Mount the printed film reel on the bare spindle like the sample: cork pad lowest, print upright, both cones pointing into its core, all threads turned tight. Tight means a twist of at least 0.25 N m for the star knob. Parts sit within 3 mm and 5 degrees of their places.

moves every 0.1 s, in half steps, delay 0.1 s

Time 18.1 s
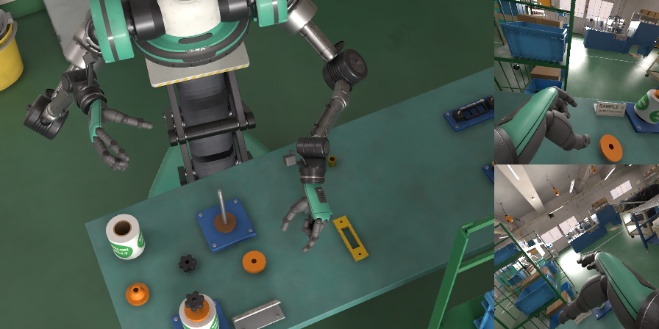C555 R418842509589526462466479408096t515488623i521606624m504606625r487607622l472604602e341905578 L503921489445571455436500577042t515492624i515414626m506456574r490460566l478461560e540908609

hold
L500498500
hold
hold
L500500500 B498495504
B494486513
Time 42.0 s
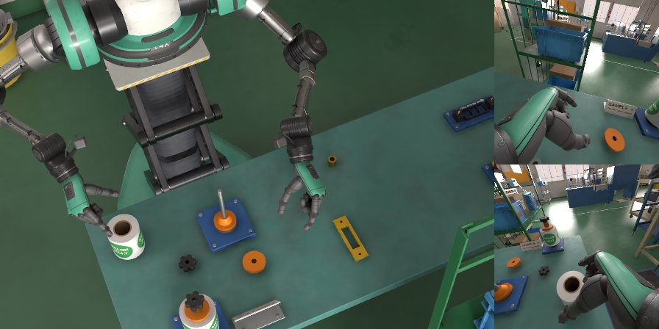C555 R387915507567574496494500400070t515488623i515603625m506543574r490540566l479540559e298895593 L502920503455571445422500563042t515492624i515414626m506456574r490460566l478461560e514907628

R426502490500508500500e499510544
R453502495
R479502497
hold
hold
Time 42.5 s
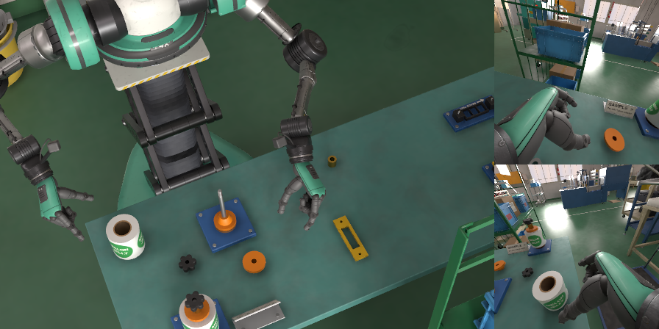C555 R373916505567574493490500401070t515488623i515603625m506543574r490540566l479540559e298897604 L502920503455571445422500563042t515492624i515414626m506456574r490460566l478461560e514907628

hold
Rm500500501
Ri502502499m499501512r500499505l500499501
Ri504503500m498512533r499502527l502496513
Ri505503499m498540547r496528551l499509538
Ri504503499m498559538r497554550l495541547
Rm500544520r498564528l491562532
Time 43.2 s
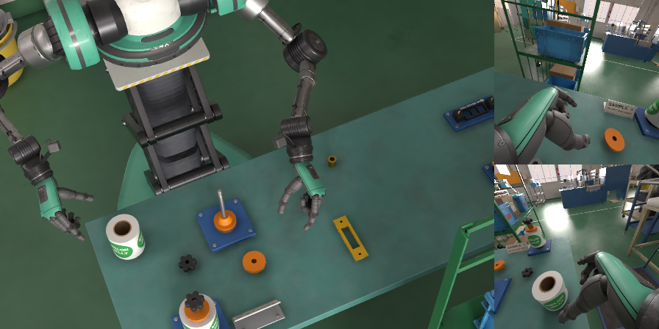C555 R373916505567574493490500401081t515488623i519605624m504564616r488550606l480539585e298897604 L502920503455571445422500563042t515492624i515414626m506456574r490460566l478461560e514907628

Rm500526503r501537508l494553509
Rm500512499r501518498l498528495
Rm500508499r500508499l500512494
R513508498m500504500r500506499l500506497
R535524495
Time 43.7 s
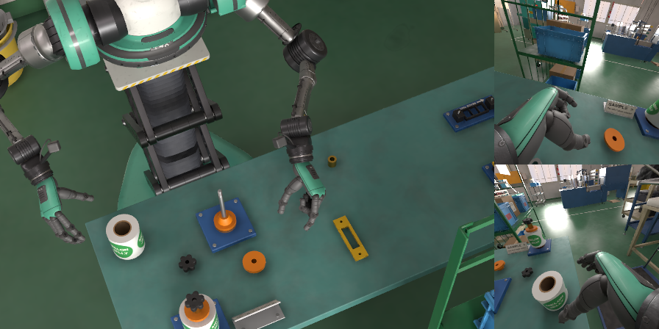C555 R373916505567574493490500401096t515488623i521605624m504606625r488605622l472600605e298897604 L502920503455571445422500563042t515492624i515414626m506456574r490460566l478461560e514907628

R548534492m500499500
R550536492
R547530495
R538524496
R534520496
